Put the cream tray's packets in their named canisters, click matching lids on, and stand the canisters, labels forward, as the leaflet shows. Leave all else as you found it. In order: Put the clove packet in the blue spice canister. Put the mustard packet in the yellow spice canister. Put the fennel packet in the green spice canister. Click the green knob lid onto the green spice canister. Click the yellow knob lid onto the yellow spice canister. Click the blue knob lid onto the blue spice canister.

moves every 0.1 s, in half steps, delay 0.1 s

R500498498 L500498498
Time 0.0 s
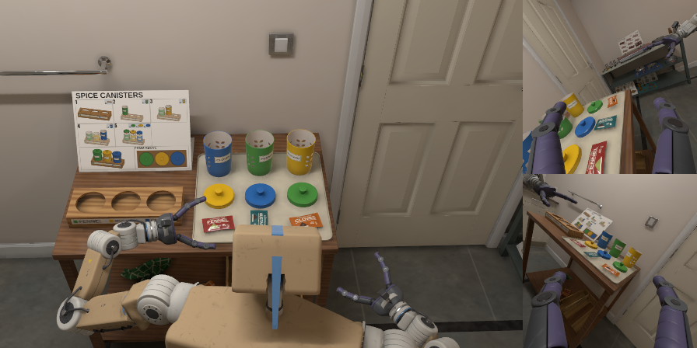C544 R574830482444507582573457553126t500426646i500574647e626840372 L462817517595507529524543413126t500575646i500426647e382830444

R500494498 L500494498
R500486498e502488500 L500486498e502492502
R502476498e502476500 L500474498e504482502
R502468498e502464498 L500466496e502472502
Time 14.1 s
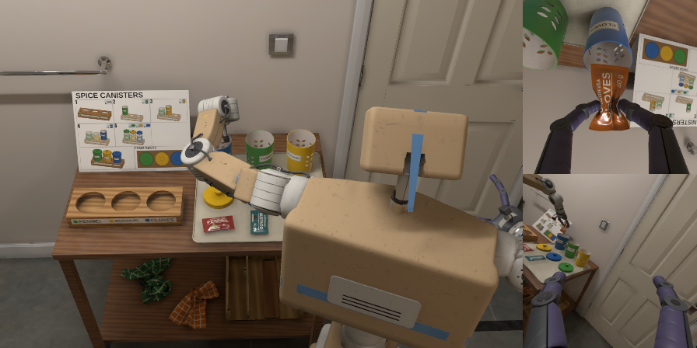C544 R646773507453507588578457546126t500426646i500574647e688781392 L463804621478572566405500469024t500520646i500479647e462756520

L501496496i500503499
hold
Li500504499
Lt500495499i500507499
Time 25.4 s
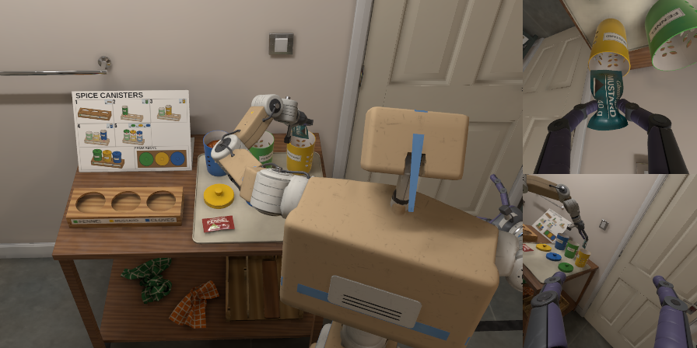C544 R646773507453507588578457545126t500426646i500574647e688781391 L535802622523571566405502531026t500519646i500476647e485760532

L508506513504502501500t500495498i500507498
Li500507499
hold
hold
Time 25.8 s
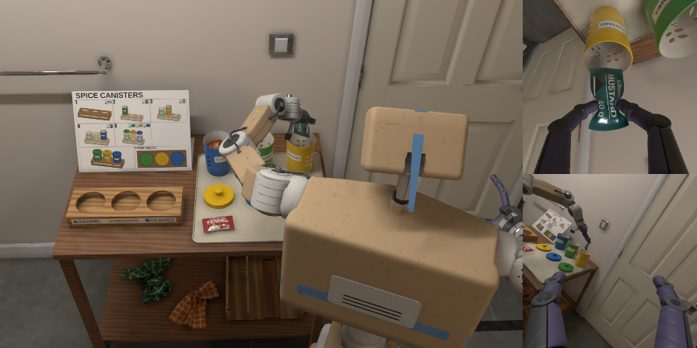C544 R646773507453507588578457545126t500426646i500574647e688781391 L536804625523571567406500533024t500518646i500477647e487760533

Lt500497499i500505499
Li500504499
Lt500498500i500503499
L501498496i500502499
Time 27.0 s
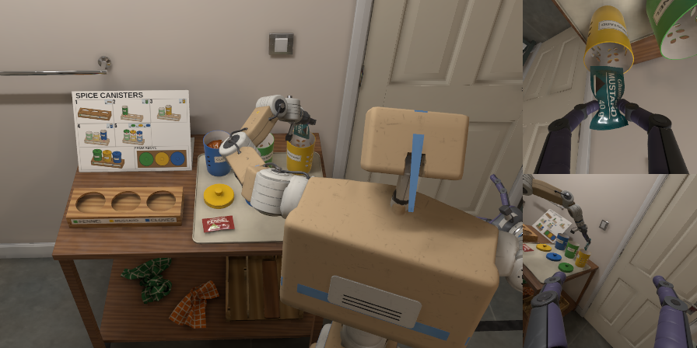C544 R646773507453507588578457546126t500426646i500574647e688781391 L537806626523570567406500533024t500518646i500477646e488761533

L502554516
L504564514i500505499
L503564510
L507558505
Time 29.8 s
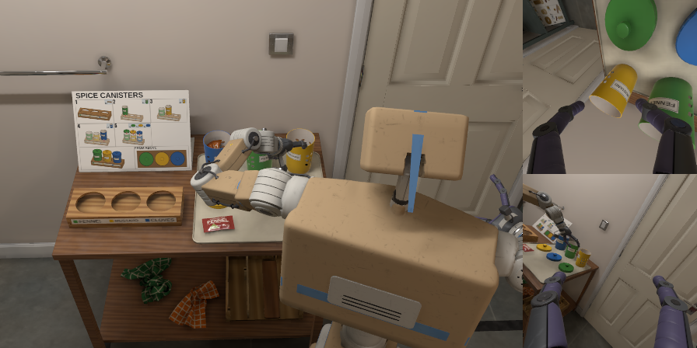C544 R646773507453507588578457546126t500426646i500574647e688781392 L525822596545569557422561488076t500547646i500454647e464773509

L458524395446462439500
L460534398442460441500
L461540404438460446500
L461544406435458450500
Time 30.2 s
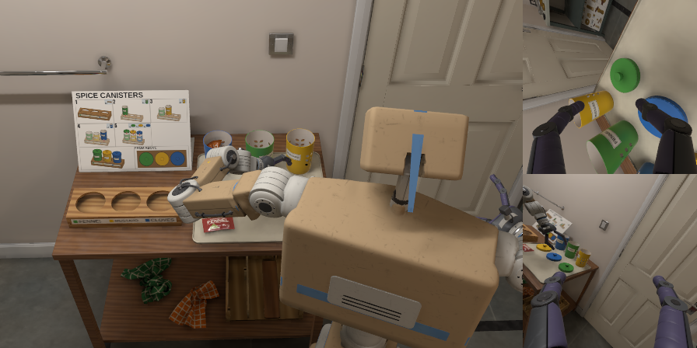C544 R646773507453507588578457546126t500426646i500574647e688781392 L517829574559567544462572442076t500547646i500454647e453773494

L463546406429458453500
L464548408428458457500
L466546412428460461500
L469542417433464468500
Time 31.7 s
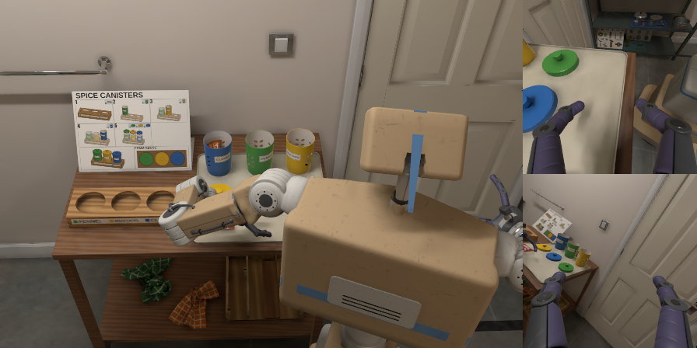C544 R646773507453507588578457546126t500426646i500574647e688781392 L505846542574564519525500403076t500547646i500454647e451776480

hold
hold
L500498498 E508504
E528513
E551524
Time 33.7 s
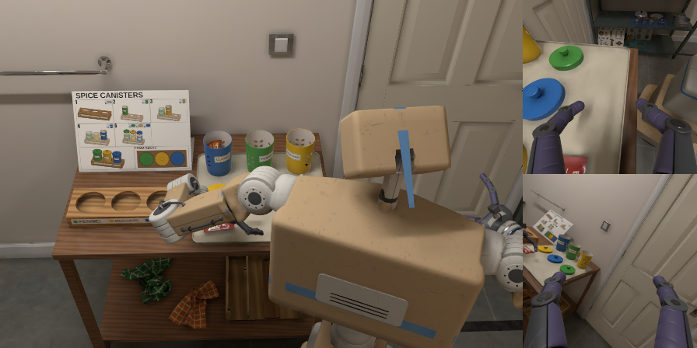C544 R634773509453507588578457545126t500426646i500574647e673781395 L494846545574564519525500403076t500547646i500454647e436776484

B491553499
B491554499
B492551499
B492547499
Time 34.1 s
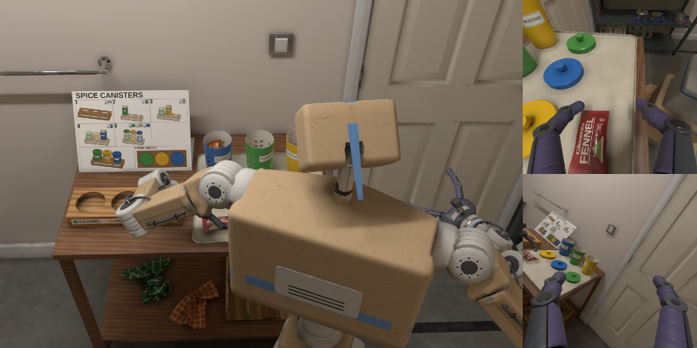C544 R612773513453507588578457545126t500426646i500574647e651781399 L471846550574564519525500403076t500547646i500454647e414776489

B494537499
B496529499
B497517499
hold
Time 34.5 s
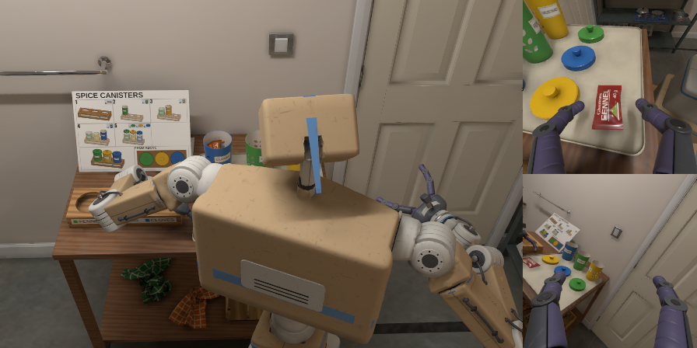C544 R597773516454507588579457545126t500426646i500574647e638780400 L457846553575564519524500403076t500547646i500454647e402776491

hold
hold
hold
hold
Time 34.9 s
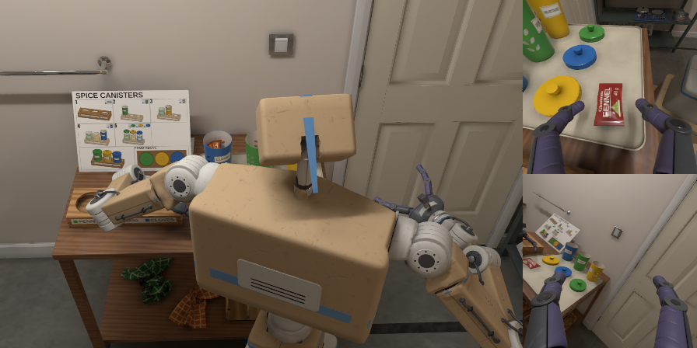C544 R597773516454507588579457545126t500426646i500574647e638781401 L457846553574564519524500403076t500547646i500454647e402776491

hold
hold
hold
L504510498
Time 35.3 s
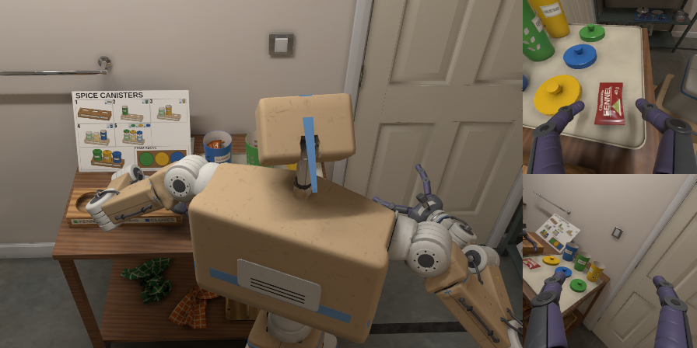C544 R597773516454507588579457545126t500426646i500574647e638781401 L457846553574564519524500403076t500547646i500454647e402776491

L508524501
L514542504
L516556504
L514554504
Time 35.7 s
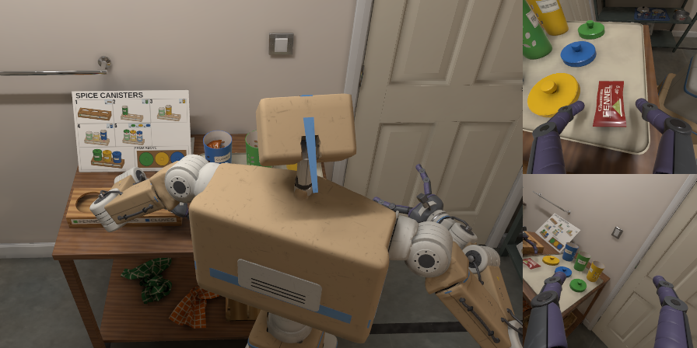C544 R597773516454507588579457545126t500426646i500574647e638781401 L459853554575564519524500403076t500547646i500454647e406780495

L508544501t500494500i500506500
L504528498t500488500i500512500
L502514498i500512500
L500504498t500488500i500512500
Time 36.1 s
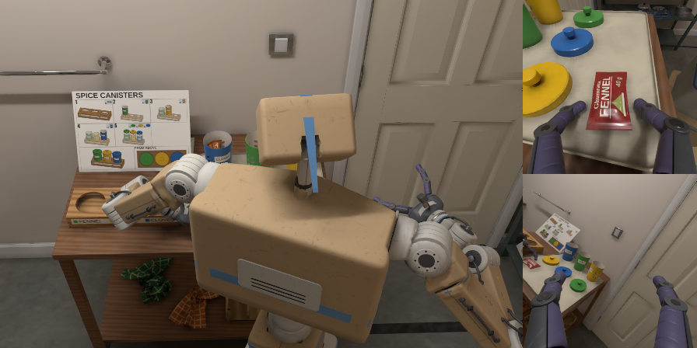C544 R597773516454507588579457545126t500426646i500574647e638781401 L460862554575564519524500403062t500539646i500461647e410783498

Lt500488500i500512500
Lt500488500i500512500
Lt500497499i500502499
Lt500493498i500509498
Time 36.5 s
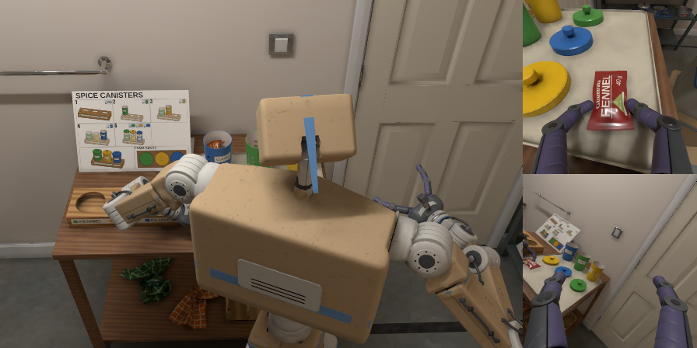C544 R597773516454507588579457545126t500426646i500574647e638781401 L461862554575564518524500403045t500531647i500469647e410783498

Lt500489497i500515496
Lt500487497i500518496
hold
Lt500490498i500512497
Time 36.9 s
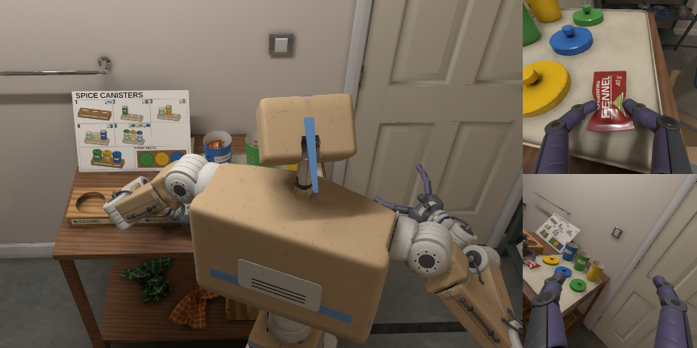C544 R597773516454507588579457545126t500426646i500574647e638781401 L461862554575564518524500403033t500526645i500477645e410783498

Lt500490498i500511497
Lt500490498i500511497
Lt500491498i500511497
Lt500491498i500511497
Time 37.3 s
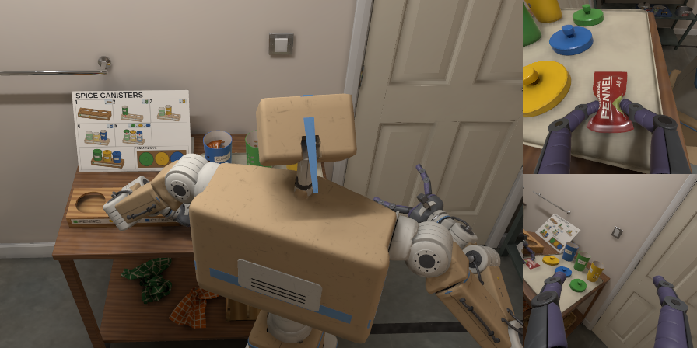C544 R597773516454507588579457545126t500426646i500574647e638781401 L461862554575564519524500403025t500522645i500480645e410783498

hold
hold
Lt500493498i500508498
Lt500494499i500506499
Lt500496499i500504499
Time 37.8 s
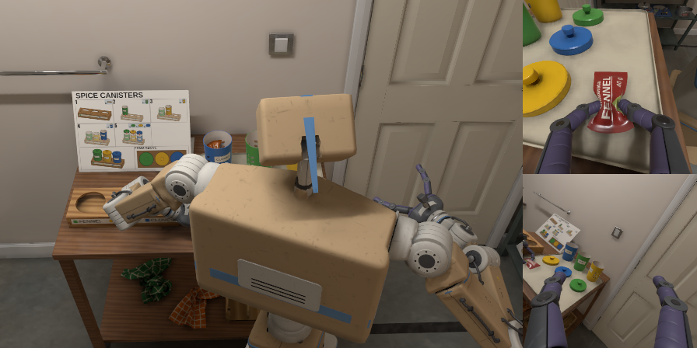C544 R597773516454507588579457545126t500426646i500574647e638781401 L461862554575564519524500403023t500521645i500481645e410783498

Li500504499
Lt500497500i500503500
Lt500495499i500507499
L500494498t500493498i500510497
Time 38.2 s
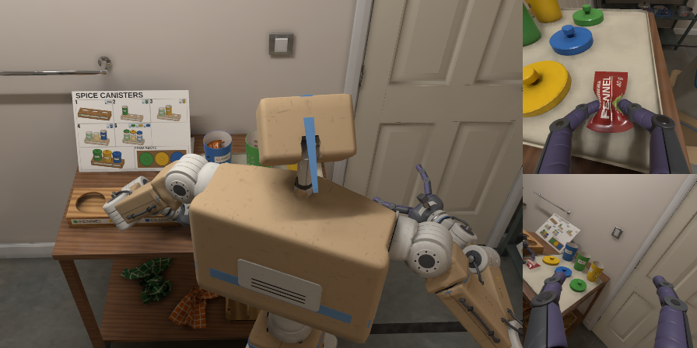C544 R597773516454507588579457545126t500426646i500574647e638781401 L460862554575564519524500403025t500521646i500479646e410783498

L500480500502502502500t500492498
L504458504506504503500t500494498i500509497
L507434509514510504500t500497499i500504499
L512414516526518505500t500498500
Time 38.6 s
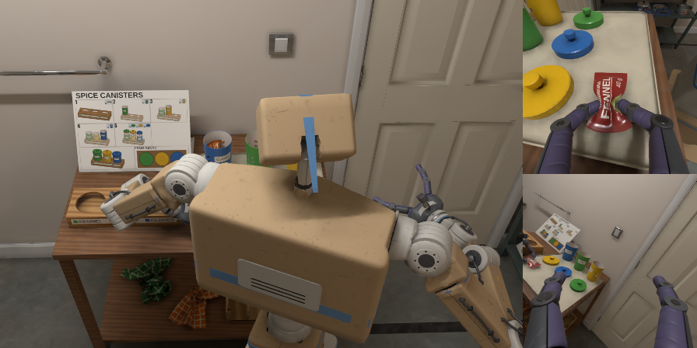C544 R597773516454507588579457545126t500426646i500574647e638781401 L461856555574565519522503402022t500520645i500481646e407780496

L515408526537524512500
L522410535552530520500
L529410544565536526500
L531414546571540532500
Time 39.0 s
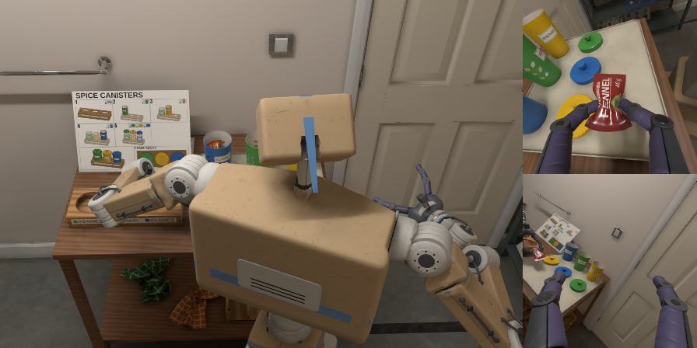C544 R597773516454507588579457545126t500426646i500574647e638781401 L465838562570567526500536407025t500522646i500480646e401773494

L531418548570542538500t500495498i500506498
L532416550568544542500
L536418555565544546500
L539426561561542549500
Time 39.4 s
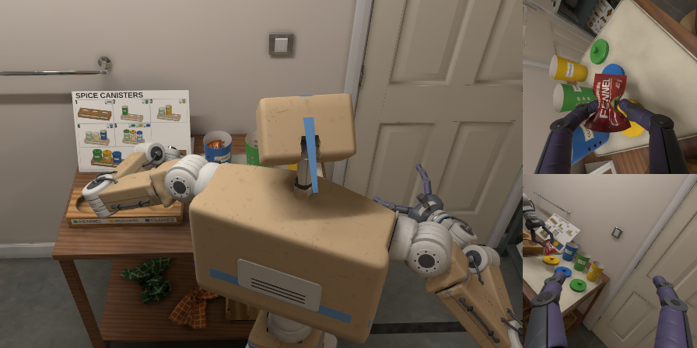C544 R597773516454507588579457545126t500426646i500574647e638781401 L471820573560570540459569441024t500521646i500480646e399766502

L542432569556542553500t500494499i500508498e539494583
L547438578550542556500e565510596
L551444582545542560500t500494498
L555446585541542561500t500495498
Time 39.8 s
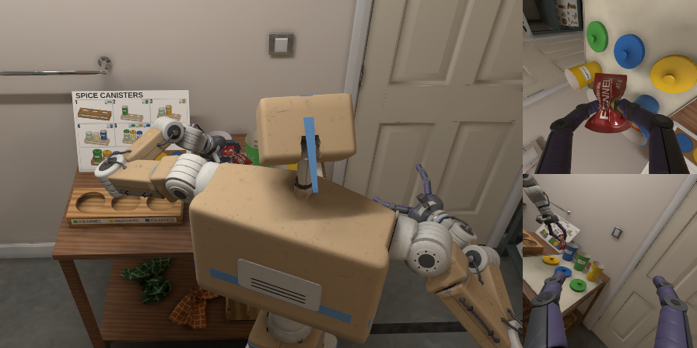C544 R597773516454507588579457545126t500426646i500574647e638780400 L480807590545573551420559487023t500520646i500480646e411766522

L558452589537542561500t500496499i500505499e597466604
L560466594531540558500t500497499i500504499e600456592
L554484591524532551500t500498499
L549504582518524538500t500498499i500503499
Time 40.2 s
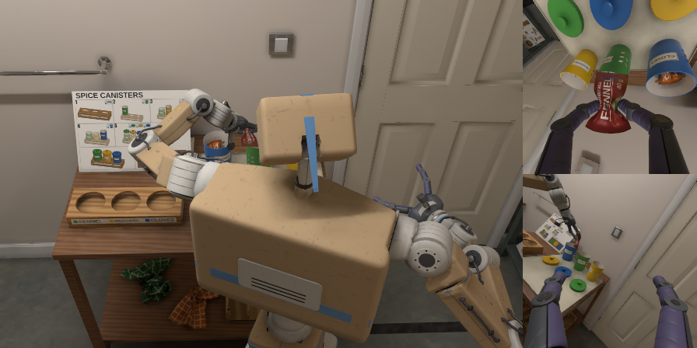C544 R597773516454507588579457545126t500426646i500574647e638781400 L492800610529576558405518525024t500521646i500479647e431760540

L537516563511516523500
L525516541507508511500t500496499i500505499
L512510520504504502500t500494499i500508498
L503504506t500493498i500510497
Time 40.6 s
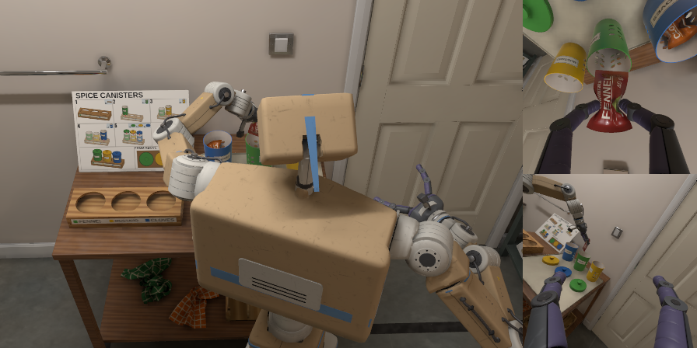C544 R597773516454507588579457545126t500426646i500574647e638780400 L499803622523576560407500536026t500522646i500479647e441758545

Lt500494499i500508498
Lt500496499i500506499
L500498498500498500500i500504499
Lt500497499
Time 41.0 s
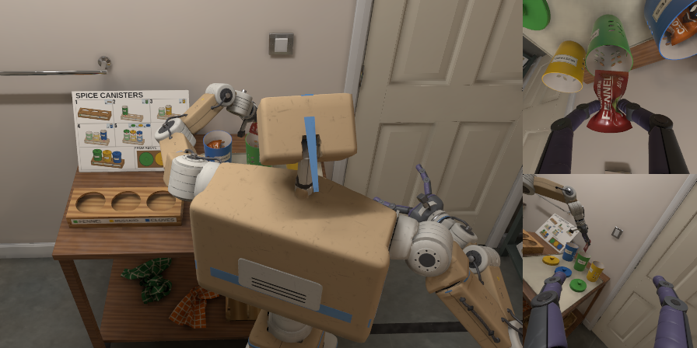C544 R597773516454507588579457545126t500426646i500574647e638780400 L499804623524576561407500536024t500520646i500480647e441759545

Li500504499
Lt500498499i500504499
Li500503499
L496496496
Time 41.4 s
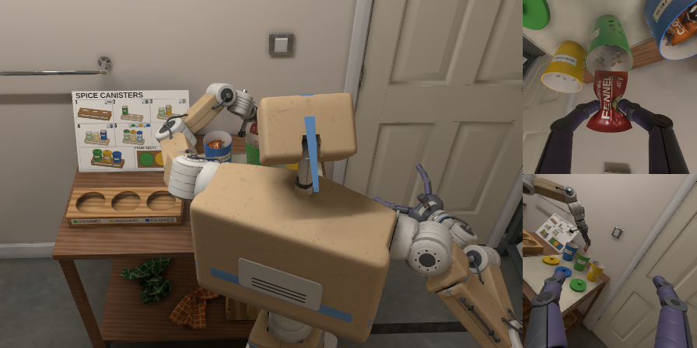C544 R597773516454507588579457545126t500426646i500574647e638780400 L499804623523576561407500536026t500522646i500479647e441759545

hold
Li500505499
Lt500496499i500506498
Lt500495499
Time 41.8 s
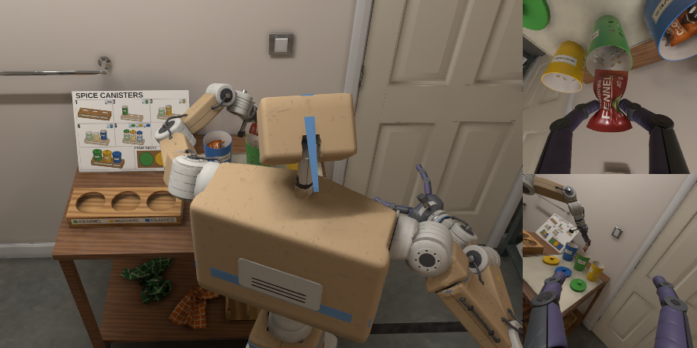C544 R597773516454507588579457545126t500426646i500574647e638780400 L499804623523576561407500536027t500522646i500478647e441759544

hold
L500502500
L504510504t500496499
L505524507t500497499i500505499
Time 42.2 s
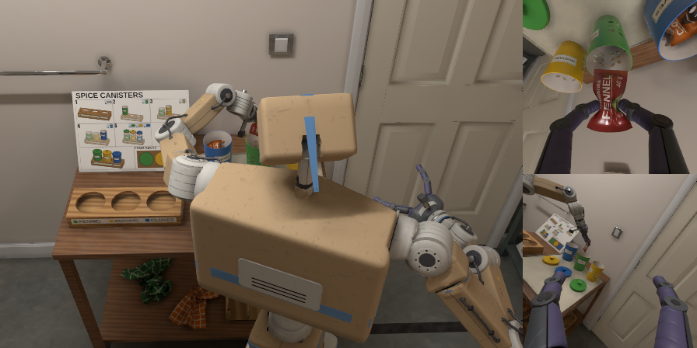C544 R597773516454507588579457545126t500426646i500574647e638780400 L499805623523576561407500536025t500521646i500479647e441759545

L509540513i500504499
L508554515
L505564513t500497499
L503564508
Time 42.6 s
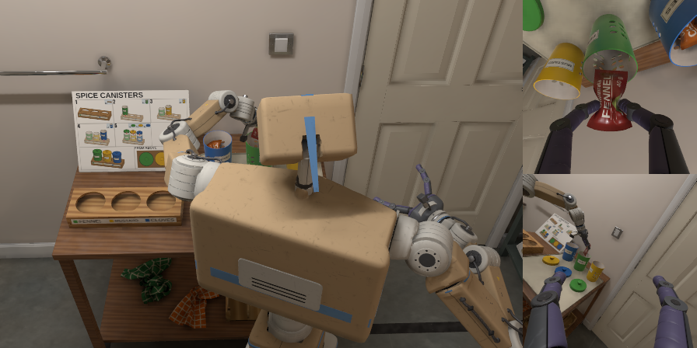C544 R597773516454507588579457545126t500426646i500574647e638780400 L501815626523576560407500536026t500521647i500478647e445763544

L499556508
L499544506t500498499i500503499
L500526502t500503500i500498500
L500512500t500509500i500492500
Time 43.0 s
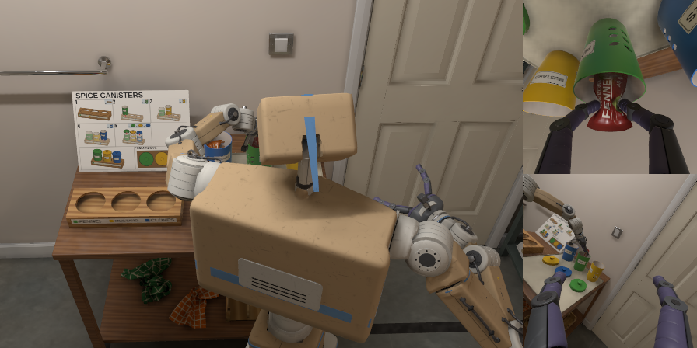C544 R597773516454507588579457545126t500426646i500574647e638780400 L501826628523576560407500536028t500522647i500478647e448766543

Lt500510500i500490500
Lt500509499i500491499
Lt500505499
Lt500502500i500498500
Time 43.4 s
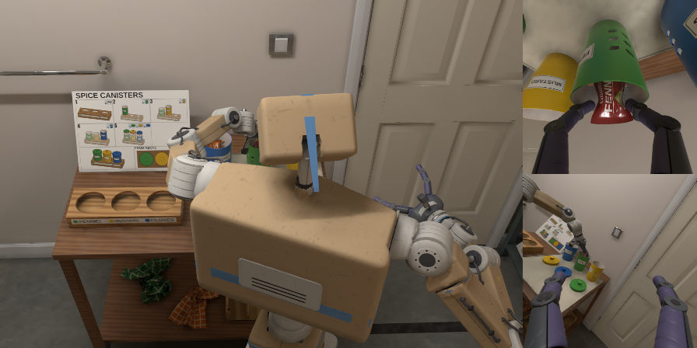C544 R597773516454507588579457545126t500426646i500574647e638780400 L501827629523576561407500536048t500533646i500468647e448766543

hold
Lt500499500
hold
hold
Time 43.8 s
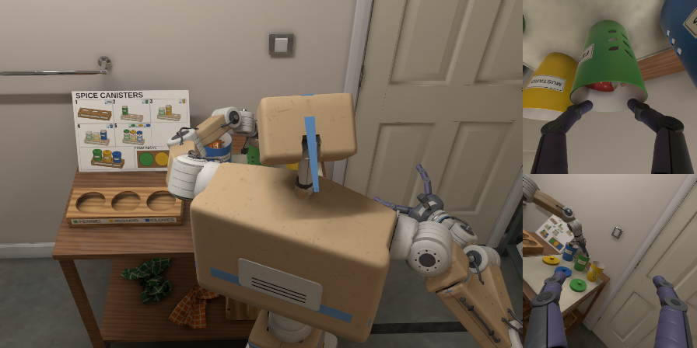C544 R597773516454507588579457545126t500426646i500574647e638780400 L501827629523576561407500536050t500534646i500467647e448766543

hold
L498490496t500503500i500497500
L497482492t500504500
L498472482500496496500
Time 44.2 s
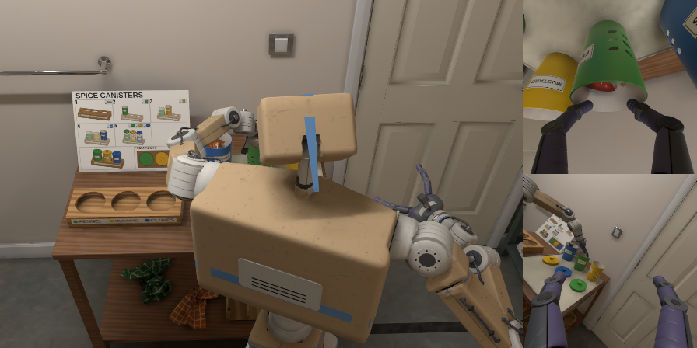C544 R597773516454507588579457545126t500426646i500574647e638780400 L501826628523576561407500536052t500535646i500466647e447766543

L499466472497488490500t500495500i500505500
L508466465495474475500t500495500
L519474456492458461500t500495500
L532490451488442446500i500504499
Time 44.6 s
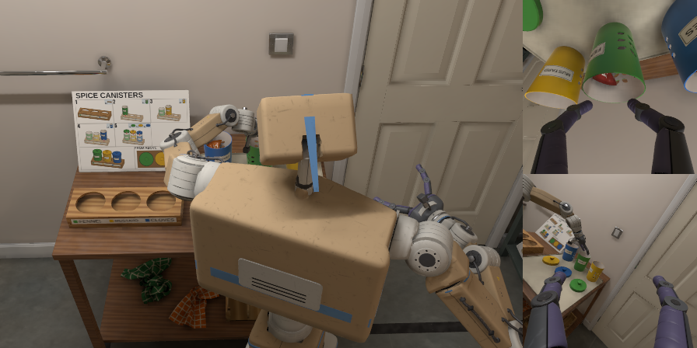C544 R597773516454507588579457545126t500426646i500574647e638780400 L502820622524574563403513522047t500532646i500469647e442770539

L544502449486430434500t500494499i500509498
L550512447485424426500t500498500i500501500
L552514448485422422500
L550520449483424420500i500496501
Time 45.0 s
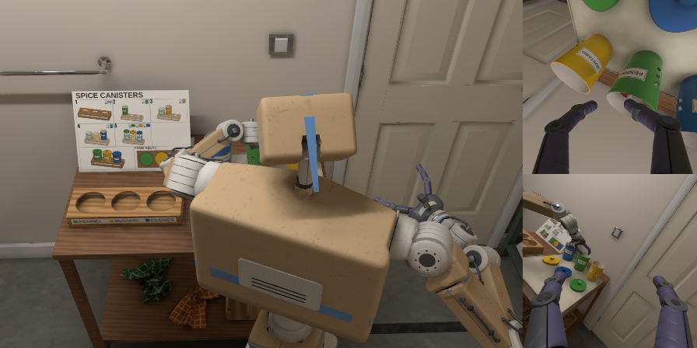C544 R597773516454507588579457545126t500426646i500574647e638780400 L512821612526569568423557471038t500529646i500474646e445784529

L548524451483428418500t500501500
L548532451482428415500e532548447
L546538453482430415500
L541542457482432415500
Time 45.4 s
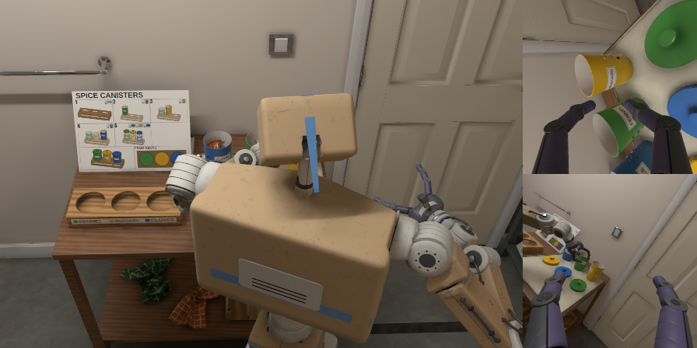C544 R597773516454507588579457545126t500426646i500574647e638781400 L522827602528562573493577437042t500530646i500471647e453794518

L541544457482434413500
L541546457482436413500
L539546456480438413500
L535540462481444421500e566514435
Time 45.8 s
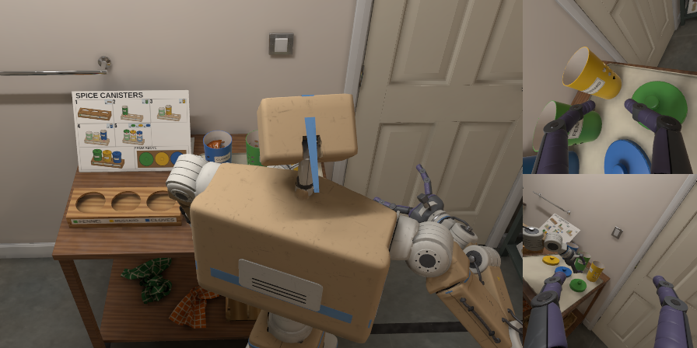C544 R597773516454507588579457545126t500426646i500574647e638781400 L532837594529556578567547442042t500530646i500471647e467802501

L532534467486454432500
L523526475490466448500
L514516484494478467500
L505506491496490483500
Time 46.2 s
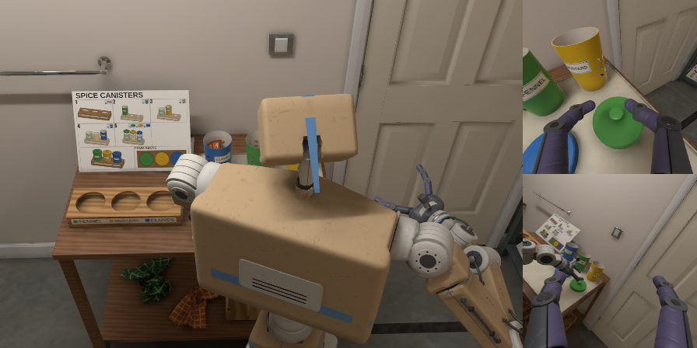C544 R597773516454507588579457545126t500426646i500574647e638781401 L538844588529551581593504464042t500530646i500471647e476803493

hold
hold
hold
hold
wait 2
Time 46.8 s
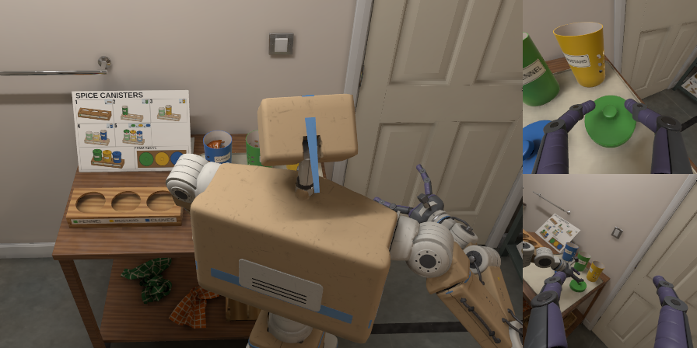C544 R597773516454507588579457545126t500426646i500574647e638781400 L538844587529550581594500466042t500530646i500471647e476803492

L496498502
hold
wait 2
L500506502
L500518504
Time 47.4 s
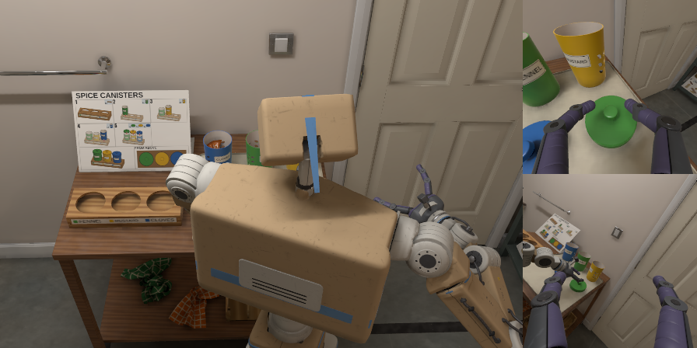C544 R597773516454507588579457545126t500426646i500574647e638781400 L538844588529550581594500466042t500530646i500471647e477803493

L501532508
L501540510500502500500
L501540510
L499534506498502500500t500495500i500505500
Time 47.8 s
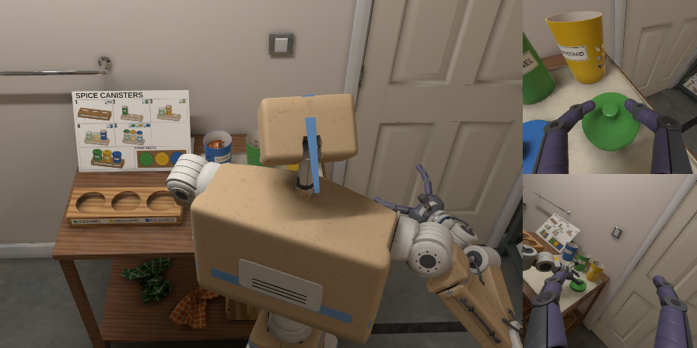C544 R597773516454507588579457545126t500426646i500574647e638781401 L539852590529550581594501466042t500530646i500471647e479801496

L498522500
L498510498i500505500
Lt500495500i500505500
Lt500495500i500505500
